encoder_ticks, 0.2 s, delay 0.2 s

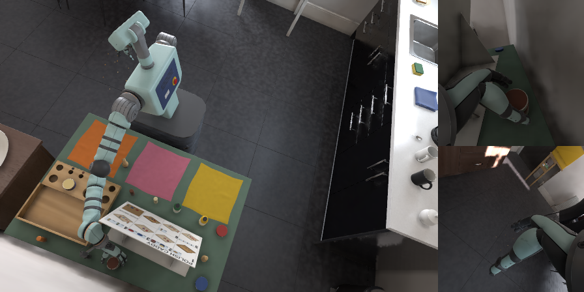R joints 16 -4 13 144 67 -155 57, 378 -252 771, -15 0 -99, 99 0 -15, 81, tips 13 -10 103, 18 89 104, 3 90 105. L joints 13 65 132 48 -47 -78 116, -146 869 846, -15 55 -82, 97 25 0, 74, tips 13 4 104, 18 -83 105, 3 -83 105. Torso joints 148. Base. Camera -362 821 2214, -2 -45 -89, -93 -32 19
2227,2004,2197,3687,2807,279,2697,81,13,-10,103,18,89,104,3,90,105,2197,2792,3554,2593,1508,1160,3364,74,13,4,104,18,-83,105,3,-83,105,148,0,0,2048

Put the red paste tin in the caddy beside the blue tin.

2227,2004,2197,3687,2807,279,2697,81,13,-10,103,18,89,104,3,90,105,2193,2784,3555,2584,1507,1169,3372,75,13,4,104,18,-83,105,3,-83,105,148,0,0,2048
